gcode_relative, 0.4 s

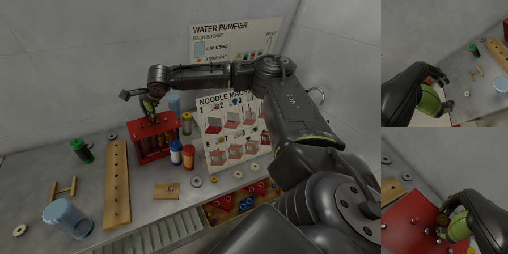R 590 -222 988, -1 0 -100, 100 -3 -1, 26, tips 13 25 124, 23 67 125, 5 67 125, -10 42 58, -22 41 52. L 422 255 1181, 1 0 -100, -99 17 -1, 35, tips 15 -22 124, 24 -72 126, 6 -72 125, -10 -40 66, -21 -39 60. Base. Head -37 43. Camera 89 -49 1404, 58 -43 -69, -60 -80 0

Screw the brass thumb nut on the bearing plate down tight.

T1 G91 G1 X0.2 Y-0.1 Z-1.0 A0.1 B-0.1 C33.8 S27.1
T1 M100 (index) 0.0 1.1 0.0
T1 M100 (ring) 0.1 0.1 1.3
T1 M100 (little) 0.8 -0.9 3.6
